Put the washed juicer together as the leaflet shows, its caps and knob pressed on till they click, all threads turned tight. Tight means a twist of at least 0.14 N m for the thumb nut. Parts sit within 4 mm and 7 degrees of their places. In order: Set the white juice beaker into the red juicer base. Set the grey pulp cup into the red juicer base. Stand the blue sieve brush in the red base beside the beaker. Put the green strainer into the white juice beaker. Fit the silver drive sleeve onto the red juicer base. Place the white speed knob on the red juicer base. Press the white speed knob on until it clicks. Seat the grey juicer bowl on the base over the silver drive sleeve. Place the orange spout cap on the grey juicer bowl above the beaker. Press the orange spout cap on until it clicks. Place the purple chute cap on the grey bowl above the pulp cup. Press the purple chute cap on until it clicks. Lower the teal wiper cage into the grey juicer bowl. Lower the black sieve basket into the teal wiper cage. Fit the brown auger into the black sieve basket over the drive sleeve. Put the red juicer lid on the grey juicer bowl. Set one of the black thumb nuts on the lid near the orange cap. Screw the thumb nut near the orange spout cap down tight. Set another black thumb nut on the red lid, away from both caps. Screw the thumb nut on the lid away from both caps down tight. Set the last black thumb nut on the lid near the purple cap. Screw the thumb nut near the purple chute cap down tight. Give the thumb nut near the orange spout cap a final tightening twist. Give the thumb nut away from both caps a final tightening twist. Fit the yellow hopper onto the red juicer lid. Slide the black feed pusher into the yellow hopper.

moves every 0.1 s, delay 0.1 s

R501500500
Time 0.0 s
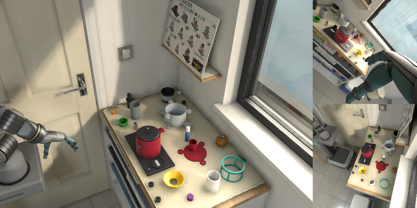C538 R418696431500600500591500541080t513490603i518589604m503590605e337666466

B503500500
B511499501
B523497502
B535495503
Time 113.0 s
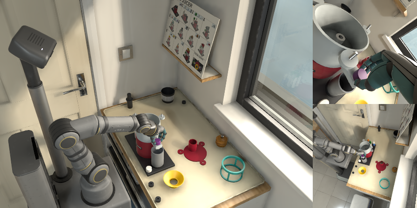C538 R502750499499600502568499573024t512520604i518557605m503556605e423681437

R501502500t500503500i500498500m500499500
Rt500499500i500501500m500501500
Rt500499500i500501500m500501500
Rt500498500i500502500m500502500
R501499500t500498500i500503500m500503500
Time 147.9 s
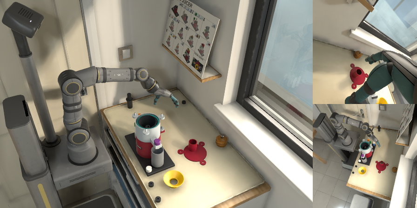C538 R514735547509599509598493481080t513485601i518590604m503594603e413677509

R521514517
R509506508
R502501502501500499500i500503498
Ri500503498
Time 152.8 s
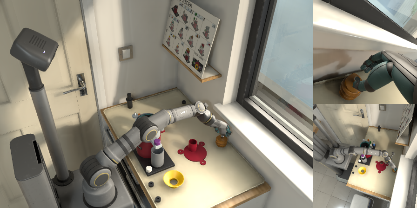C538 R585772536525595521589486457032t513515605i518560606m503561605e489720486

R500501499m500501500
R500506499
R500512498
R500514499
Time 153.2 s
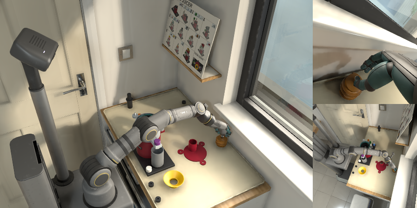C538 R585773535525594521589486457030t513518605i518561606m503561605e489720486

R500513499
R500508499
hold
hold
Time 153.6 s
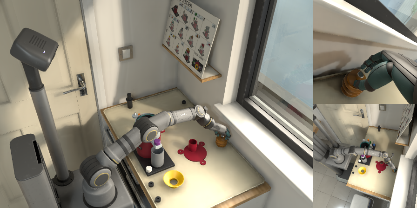C538 R585778535525594521589486457030t513518605i518561606m503561605e489721486

hold
R500500500t500503500i500496500m500497500
R500501500t500509500i500491500m500492500
Rt500512500i500488500m500488500
Rt500504499i500497499m500499500
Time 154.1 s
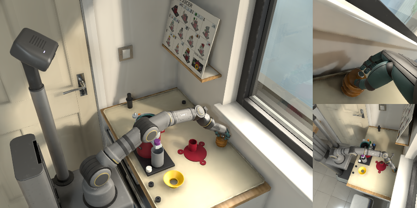C538 R585778535525594521589486457021t513522605i518556606m503557605e489721486

Rt500509498i500494498m500498499
R499499499t500509497i500494498m500499499
R491489497500499500500
R480478494500497500500
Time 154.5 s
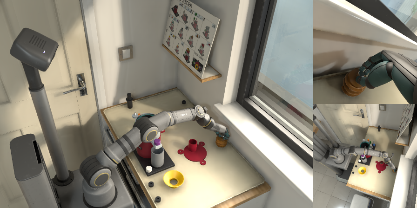C538 R585778535525595521589486457012t513528604i518552605m503553604e489721486

R465468488500494500500t502508498i499493498m500498500
R453465483500492500500e466436475
R447465478500490500500
R446465476500489501500t503509497i499491497m500498499
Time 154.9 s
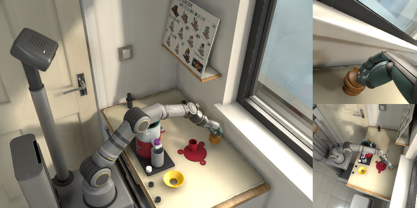C538 R575769532524594523591485462010t512529604i518552605m503551604e481704481

R446465476500488501500
R447464476500488501500
R448464475499487501500
R450463475499486501500
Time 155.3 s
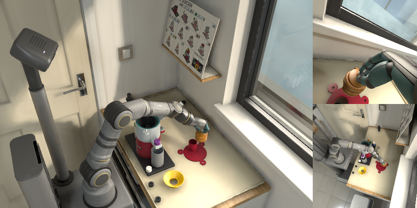C538 R553755523520594527596485478009t513529604i518552605m503550604e465686468

R451462475499485501500
R451460476500484500500
R452459477500482500500
R452458479500481500500
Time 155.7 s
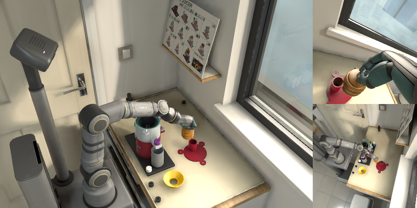C538 R535741514515594529599485496009t513529604i518552605m503550604e446678454

R452457483499479501500
R452456487499476501500
R451455494500473501500
R451456502500471501500
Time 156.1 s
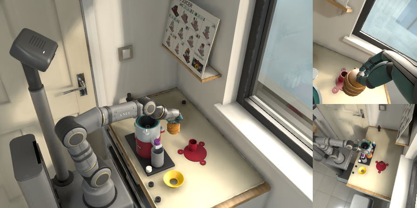C538 R517726508508595532596485522009t513529604i518552605m503550604e429679439

R451461515500470501500
R453470526500469501500e513505476
R456490534500472501500m500500501e518501486
R462509535500476500500
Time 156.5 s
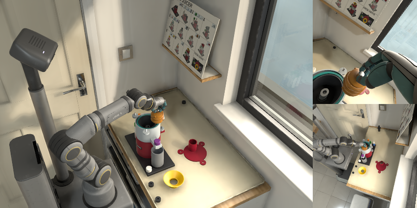C538 R499714513495595532583485555009t513529604i517552605m503550604e427683426

R475525526500484500500
R487530514
R496522504
hold
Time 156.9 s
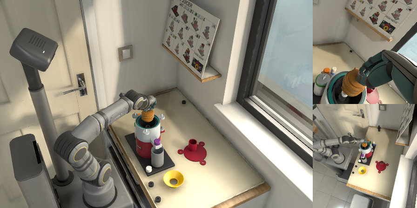C538 R490723522490595531571486569009t513529604i517552605m503550605e432682424

hold
hold
hold
hold
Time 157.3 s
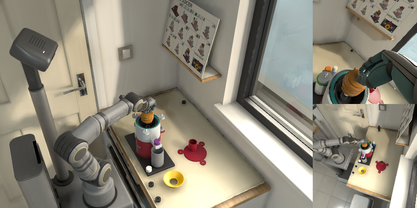C538 R490724522489595531571486569009t513529604i517552605m503550605e432682424

hold
R502499500
hold
hold
R501500500
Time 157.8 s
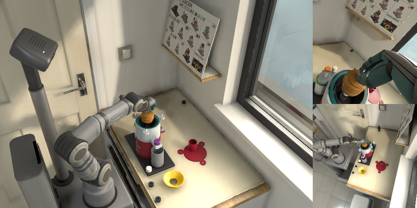C538 R490724522490595531571485569009t513529604i517552605m503550605e432682424

hold
hold
R500510500499500499500
R499520500498500498500t502509498i500490497m500499499
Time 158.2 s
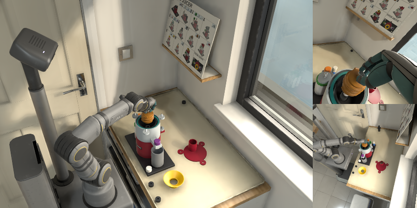C538 R490724522490595531571485569009t513529604i517552605m503550605e432682424

R499526501498500498500
R499525501499500498500
R500520500
R500515500
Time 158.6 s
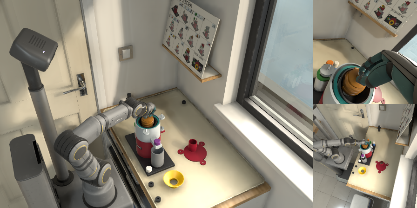C538 R490733522492595529571485569009t513528604i518551605m503549604e432682425

R501508499
R501505499499500500500
hold
hold
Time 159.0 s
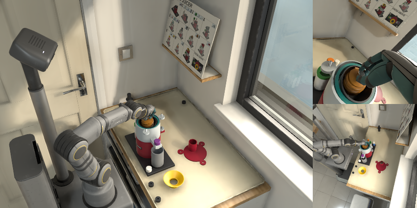C538 R490735522493595529571484569009t513529604i519552606m503550604e432682425

R501499500
R501495500
R501494500
hold
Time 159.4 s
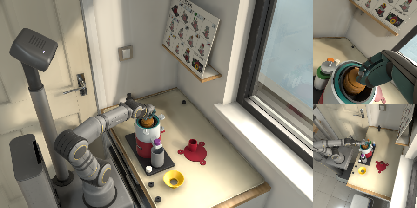C538 R490734522493596528571485569009t513529604i519551606m503550604e432682425

hold
hold
Rt503509498
R501500500
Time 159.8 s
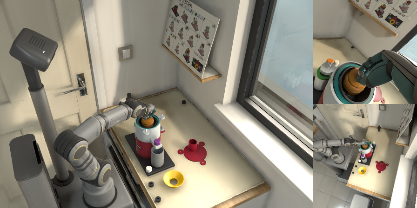C538 R490733522493596528571485569009t513529604i519551606m503550604e432682425

R502502500499500502500
R503504500498500504500
R504504500
R504502501499500502500
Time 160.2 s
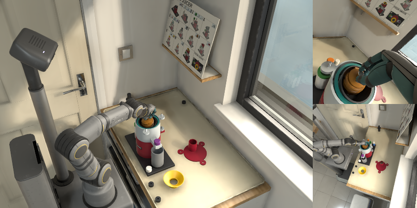C538 R490734522490596527571488569009t513528605i519551606m503549604e432682426

R502501501
R500501501
R498500501
R498500499
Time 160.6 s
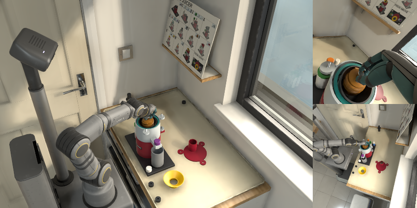C538 R490734522489596526571489569009t513528605i519551606m503549604e433681427

R499500498
R500500497
R501501497
R503501497
